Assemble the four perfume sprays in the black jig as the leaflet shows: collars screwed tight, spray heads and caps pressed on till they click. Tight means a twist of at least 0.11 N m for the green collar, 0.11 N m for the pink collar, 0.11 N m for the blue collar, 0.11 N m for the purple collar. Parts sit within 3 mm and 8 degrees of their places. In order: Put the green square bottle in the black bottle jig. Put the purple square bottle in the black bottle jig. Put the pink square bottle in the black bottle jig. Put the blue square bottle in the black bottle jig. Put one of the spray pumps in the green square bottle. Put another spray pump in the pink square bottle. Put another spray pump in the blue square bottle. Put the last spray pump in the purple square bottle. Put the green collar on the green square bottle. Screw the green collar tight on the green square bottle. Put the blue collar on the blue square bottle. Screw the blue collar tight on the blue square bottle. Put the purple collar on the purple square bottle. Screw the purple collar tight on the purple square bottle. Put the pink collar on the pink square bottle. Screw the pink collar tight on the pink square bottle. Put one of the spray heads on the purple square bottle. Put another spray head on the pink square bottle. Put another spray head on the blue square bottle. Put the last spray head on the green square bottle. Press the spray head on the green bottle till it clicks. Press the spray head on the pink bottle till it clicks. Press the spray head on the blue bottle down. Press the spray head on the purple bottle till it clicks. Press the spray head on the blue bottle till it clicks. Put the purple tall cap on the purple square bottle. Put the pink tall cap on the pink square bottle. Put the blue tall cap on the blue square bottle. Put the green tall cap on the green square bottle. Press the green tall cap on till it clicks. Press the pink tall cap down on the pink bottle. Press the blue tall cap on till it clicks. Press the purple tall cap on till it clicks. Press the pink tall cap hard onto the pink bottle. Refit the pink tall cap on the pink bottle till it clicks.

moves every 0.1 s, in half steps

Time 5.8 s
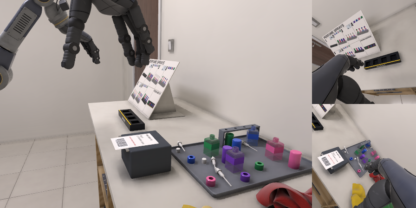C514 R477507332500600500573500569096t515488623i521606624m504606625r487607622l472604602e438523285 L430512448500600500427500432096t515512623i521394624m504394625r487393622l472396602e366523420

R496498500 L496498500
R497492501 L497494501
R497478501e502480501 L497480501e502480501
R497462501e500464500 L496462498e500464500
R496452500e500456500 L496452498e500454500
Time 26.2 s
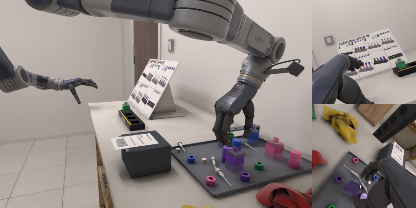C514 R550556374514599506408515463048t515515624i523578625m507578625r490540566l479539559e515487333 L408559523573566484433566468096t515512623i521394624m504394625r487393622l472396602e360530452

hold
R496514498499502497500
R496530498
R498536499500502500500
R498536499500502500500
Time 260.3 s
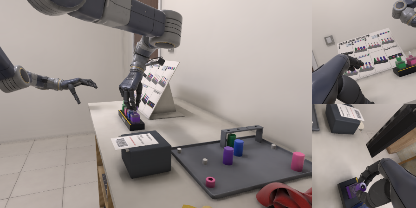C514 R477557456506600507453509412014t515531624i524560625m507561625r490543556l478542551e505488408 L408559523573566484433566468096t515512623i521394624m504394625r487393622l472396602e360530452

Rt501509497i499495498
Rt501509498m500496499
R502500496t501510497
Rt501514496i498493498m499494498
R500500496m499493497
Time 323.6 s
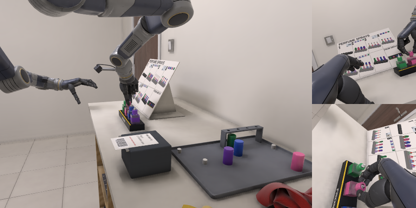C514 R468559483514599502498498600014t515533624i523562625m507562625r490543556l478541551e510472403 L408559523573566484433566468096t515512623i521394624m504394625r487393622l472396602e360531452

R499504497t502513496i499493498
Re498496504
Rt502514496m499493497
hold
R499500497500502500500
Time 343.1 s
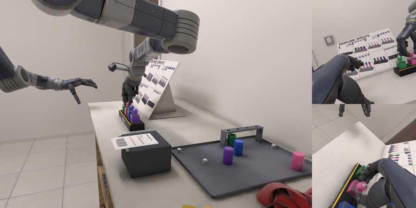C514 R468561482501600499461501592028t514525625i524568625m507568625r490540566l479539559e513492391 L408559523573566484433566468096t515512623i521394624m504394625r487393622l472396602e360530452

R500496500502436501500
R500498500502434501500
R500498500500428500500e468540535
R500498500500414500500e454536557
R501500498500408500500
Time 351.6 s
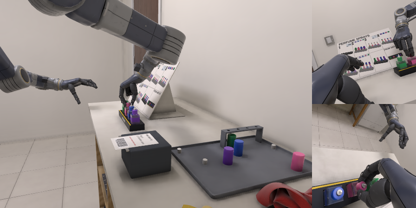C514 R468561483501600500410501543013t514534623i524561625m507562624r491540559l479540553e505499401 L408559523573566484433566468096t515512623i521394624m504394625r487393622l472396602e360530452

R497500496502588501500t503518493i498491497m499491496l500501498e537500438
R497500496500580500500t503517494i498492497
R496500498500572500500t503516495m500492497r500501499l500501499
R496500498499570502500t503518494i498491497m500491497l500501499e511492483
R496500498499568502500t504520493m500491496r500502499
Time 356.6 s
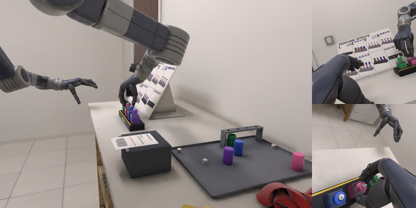C514 R468561483500600500409500541028t515525624i524569625m506568625r490540566l478539560e507500398 L408559523573566484433566468096t515512623i521394624m504394625r487393622l472396602e360530452

R500498500500420500500
R499498497500438500500t500503500i500497500m501497500
R499498497500466500500t500504500i500496500m501496500
R499498497501488498500
Rt500503500i500496500m500496500
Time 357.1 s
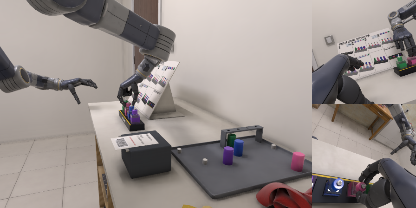C514 R468561483500600500400500504021t515529624i524565625m507565625r490540566l478539560e499498410 L408559523573566484433566468096t515512623i521394624m504394625r487393622l472396602e360530452

Rt500503500i500496500m500496500
Ri500496500
Rt501505498
Rt502522493i498491497m499491496r500501498l501501498
R500500496500504500500t504534484i497484493m499484492r500500497l501500497
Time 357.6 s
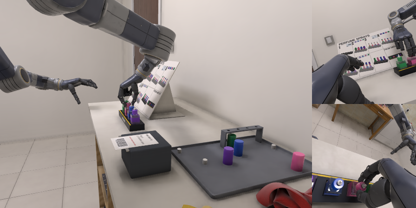C514 R468561483500600500400500505015t515532623i524562625m507562625r490540565l479539559e499497410 L408559523573566484433566467096t515512623i521394624m504394625r487393622l472396602e360530452

R500500496500524500500t504532485r500500497l501500497e516502482
R500498496500548500500t504530487i497483494m499484493r500500497l501500497
R500498496500572500500t504528488m498485493r500500497
R500500496500588500500t503525490i497485495m499486494r500500497l500500498e543510428
R497500496502588501500t503522492i498488496m500489496r500500497l500500498
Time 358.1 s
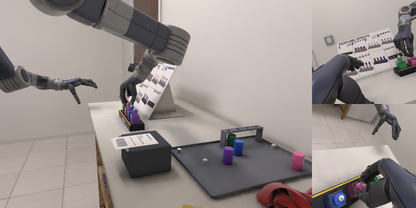C514 R468561483501600500420501559013t515533623i523562625m506561625r490540560l479539555e508499397 L408559523573566484433566468096t515512623i521394624m504394625r487393622l472396602e360530452

R496500498502578501500t503518494i499490497m500491497l500500498e529482459
R496500498500572500500t502515495i499491497m500492497r500501497l500501498
R496500498500570500500t502513496i499493497m500494497l500501498e512486486
R497500496500566500500t502511497i498493498m500495498
R495500497500564500500i498494498r499501499l500501499
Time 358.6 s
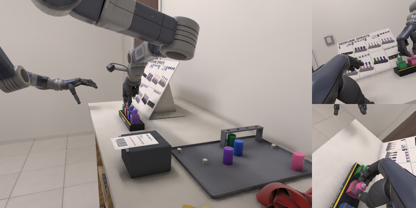C514 R468561483500600500467500594014t514532624i524561625m506561625r491541557l479540552e513496390 L408559523573566484433566467096t515512623i521394624m504394625r487393622l472396602e360530452

R496500498500568500500t502515495i498492498m500493497
R496500498499578502500t503516495r499502499l500501499
R498500499500588500500i499491497e464544533
R497500501498600499500t503517495
R497502501498608499500e438534571
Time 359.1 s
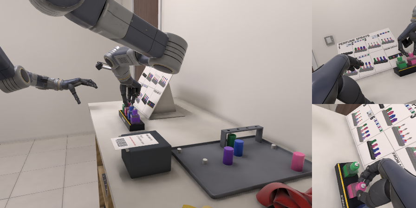C514 R467561483499600500550500587014t515532624i524561625m507561625r490543556l478542551e506505396 L408559523573566484433566468096t515512623i521394624m504394625r487393622l472396602e360530452

R498502499498612499500
R500502500498614499500e416520582
R500502500498616499500t502516495
R499502497498614499500e408502576
R498502495496600498500
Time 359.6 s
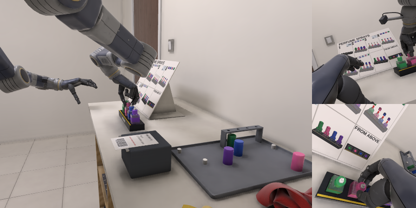C514 R467561484500600501600500501014t514532624i524561625m507561624r490543556l478542551e485509415 L407559523573566484433566468096t515512623i521394624m504394625r487393622l472396602e360530452

R498502495498576499500t503515495i498493498m499494498
R498502495497546501500
R500502496497520501500
hold
hold
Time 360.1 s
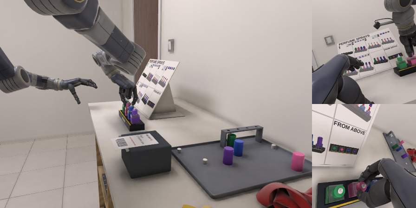C514 R467561484501600500596499472014t514533624i524562625m506561625r490543556l478542551e475508422 L408559523573566484433566468096t515512623i521394624m504394625r487393622l472396602e360531452

Ri499492497
Rt501507498i499496499m500497499
Rt500499500i500501500m500501500
Rt500498500i500502500m500502500
Rt500498500i500503500m500503500
Rt500497500i500504500m500504500
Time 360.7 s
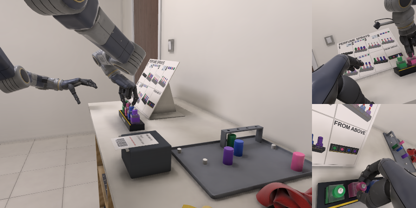C514 R467561484500600500596500472018t514530624i524564625m506563625r490543556l478542551e475508422 L408559523573566484433566467096t515512623i521394624m504394625r487393622l472396602e360531452

Rt501496500i500504500m500505500r500499502l500499502
Rt501496500i500503500r500499504l500499503
Rm501502500r501497505l501497504
R500498496502488501500r500499506l501499505
R500498496502470501500
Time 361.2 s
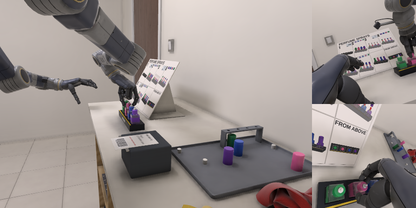C514 R467561484500600500597500475027t515526624i524568625m506568625r490540561l479539555e476509421 L408559523573566484433566467096t515512623i521394624m504394625r487393622l472396602e360531452

R502498496500448500500r500501503l500500503e540500476
R499496497500428500500r500500502
R500498496500416500500r500500502l500500502
R500498496500412500500e568498448
R500498496500424500500
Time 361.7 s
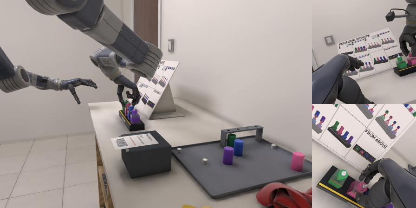C514 R467561483500600500594500533027t515526624i524568625m507568625r490540565l478539559e491509410 L408559523573566484433566467096t515512623i521394624m504394625r487393622l472396602e360530452

R500498496500442500500i500499500
R499500497500464500500t500504500i500495500m500496500
hold
Ri500495500m500496501
R499498497501500503500t500503501i500496500m500496501
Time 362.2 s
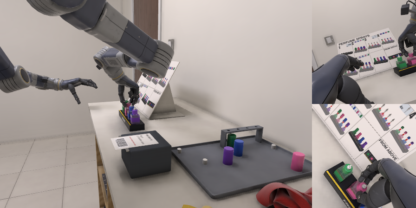C514 R467561483501600500576500565020t515529624i524564625m507565625r490541566l478539560e497509404 L408559523573566484433566468096t515512623i521394624m504394625r487393622l472396602e360530452

Rt500503500m500496500
R499498497500500500500t500504500m500499499
Rt501514496i499493498m499493497r500500499l501500499
Rt503525490i498488495m499487494r500500497l501500497
R501500498500514500500t502522491e491496513
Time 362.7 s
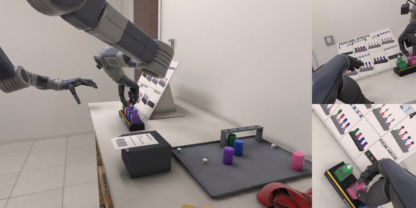C514 R467561483500600500576500566013t515533624i524559625m506563625r490541565l479539558e497509404 L408559523573566484433566468096t515512623i521394624m504394625r487393622l472396602e360530452

R501500498500536500500t501512496i499494498m500491496r500500497l501500497
R500500500500552500500t501510497i499496499m500491497r500500497l501500498
R498502499500556500500m500492497l500500498
R499502497500554500500t502510497i499497499r500500497l500500498e458500537
R499502497500554500500l500500498
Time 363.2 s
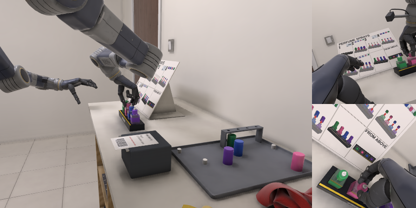C514 R467561483500600500596500528013t513532624i524558625m507563626r490540560l479540554e488510412 L408559523573566484433566467096t515512623i521394624m504394625r487393622l472396602e360530452

R501502498500554500500t504511497i499496499r500501497l500501498
R500502496500554500500t505512496m499490496l500501498
R500500496498542499500t506514496i499495499m499489496r500501498
Rt507513496r500501498l500501499
R500502496500504500500i498495498l500501499
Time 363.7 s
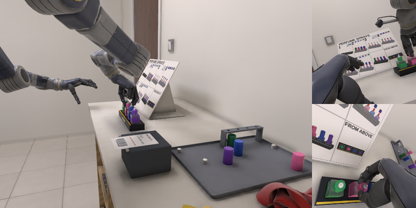C514 R467561484500600500599500489013t511533623i524558625m507564626r490542557l478541552e479510419 L408559524573566484433566467096t515512623i521394624m504394625r487393622l472396602e360530452

Ri498496498r499501499
Rt507511497m499490496
R500500496t504505499i500498500m500495499
R499496497t498500500i501501501m500501500r501500500
R499494497t497498500i501502501m500502500
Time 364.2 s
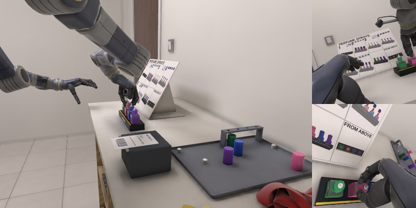C514 R467561483500600500599500489014t514532624i524558625m507564626r490542556l478542551e479510419 L408559523573566484433566467096t515512623i521394624m504394625r487393622l472396602e360530452

Rt498500500i500501500m500500499
R501478498t499500500i500501500m500500499
R502450496500502500500e511476510
R515444476500504500500t500491500i500512500m500508500r500499502l500499501e529478497
R536460444500508500500t502493500i500510500m500505500r499498506l501497503e564466477
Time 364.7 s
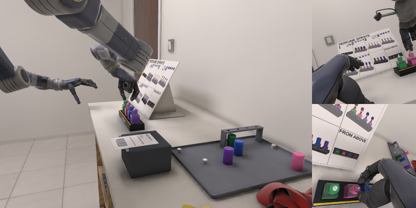C514 R468553482500600500599500487020t512529624i524562625m507567625r491542556l478541551e482506419 L407559524573566484433566467096t515512623i521394624m504394625r487393622l472396602e360530452

R555478418500510500500t503493500i500510500m500505500r499500505l501498505e591450460
R564490400500514500500t502495500i500507500m500504500r500499503l500499503e594448446
R568496393498516499500t501492500i500508500m500507500r500500502l500500502e586454435
R567496395498516499500t501492501i500508500m500508500r500500502l500500502e574464428
R564496396498516499500t501493500i500506500m500506500r500500502e567460424
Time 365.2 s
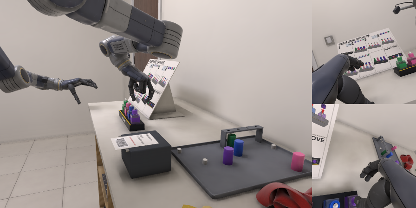C514 R485550457502600500597499475045t515517624i524577625m507577625r490541563l478539556e506495403 L408559523573566484433566468096t515512623i521394624m504394625r487393622l472396602e360530452

R564496396498518499500t500493500i500506500m500507500r500500502l500500502e560444425
R566498397498520499500t500493500i500506500m500506500r500500502e554420427
R567498395498520499500t500491500i500506500m500508500r500500502l501500502e543412428
R567498395496520498500i500506500e534436418
R564498396498520499500t500492500i500508500m500506500e525466405
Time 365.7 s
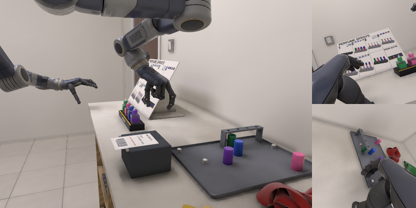C514 R503549429503600499591497459066t515506624i524587625m507588625r490541566l479539559e520477381 L408559523573566484433567468096t515512623i521394624m504394625r487393622l472396602e360530452

R564498396498520499500t500494500i500507500m500506500e518478397
R566498397498518499500t500488500i499513500m500513500e510476395
R565500398498518499500t500486499i499513499m500515500e500474396
R563498398499518497500
R562504399499516497500i500504499
